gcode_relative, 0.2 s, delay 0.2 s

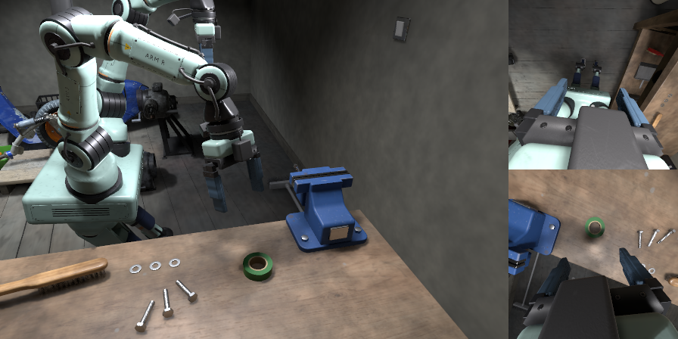R 305 -506 152, 14 -25 -96, -83 -55 3, 94. L 297 -17 298, 0 0 -100, 0 -100 0, 94. Camera 209 -1025 522, 20 84 -51, 97 -23 1

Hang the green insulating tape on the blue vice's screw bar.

T1 G91 G1 X4.9 Y-9.0 Z-22.6 A-0.5 B-0.3 C-1.9 S94.0
